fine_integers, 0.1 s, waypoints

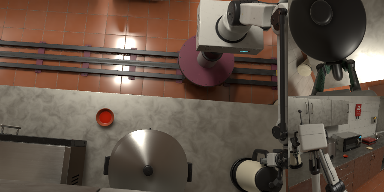R 790 89 187, 11 -1 -99, -7 -100 0, 4. Base. Camera 754 -460 1378, -19 -2 -98, -7 100 -1
79001,8877,18655,31293,-1091,1770,358,0,0,0

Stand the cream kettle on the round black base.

78875,8904,17473,31288,-1094,2308,0,-1,-11,1
